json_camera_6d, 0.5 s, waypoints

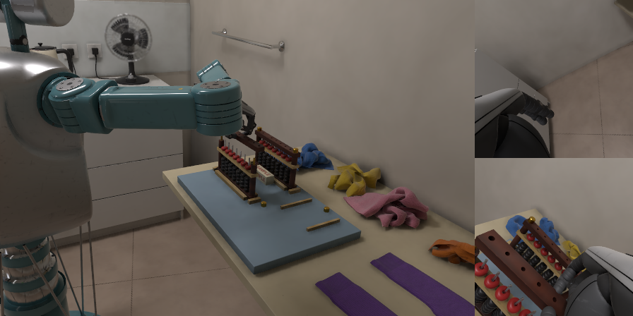R 8 -57 1110, -5 91 41, 83 -19 52, 10, tips 18 29 107, 18 63 108, 6 45 63. L -664 -38 1412, -12 95 29, -60 17 -79, 96, tips 15 12 123, 21 -106 124, 4 -106 125. Base. Camera 1385, 4 -91 -40
{"right": {"position": [0.008, -0.057, 1.110], "rotation": [-0.556, -0.366, 0.747, 0.830, -0.191, 0.524], "gripper": 0.010, "thumb": [0.018, 0.029, 0.107], "index": [0.018, 0.063, 0.108], "middle": [0.006, 0.045, 0.063]}, "left": {"position": [-0.664, -0.038, 1.412], "rotation": [0.794, 0.270, -0.544, -0.596, 0.167, -0.786], "gripper": 0.096, "thumb": [0.015, 0.012, 0.123], "index": [0.021, -0.106, 0.124], "middle": [0.004, -0.106, 0.125]}, "base": [0.000, 0.000, 0.000]}

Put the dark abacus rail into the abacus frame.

{"right": {"position": [0.003, -0.047, 1.136], "rotation": [-0.543, -0.371, 0.754, 0.839, -0.192, 0.509], "gripper": 0.000, "thumb": [0.018, 0.038, 0.102], "index": [0.020, 0.052, 0.103], "middle": [0.006, 0.045, 0.063]}, "left": {"position": [-0.663, -0.038, 1.412], "rotation": [0.794, 0.270, -0.545, -0.596, 0.167, -0.786], "gripper": 0.096, "thumb": [0.015, 0.012, 0.123], "index": [0.021, -0.106, 0.124], "middle": [0.004, -0.106, 0.125]}, "base": [0.000, 0.000, 0.000]}
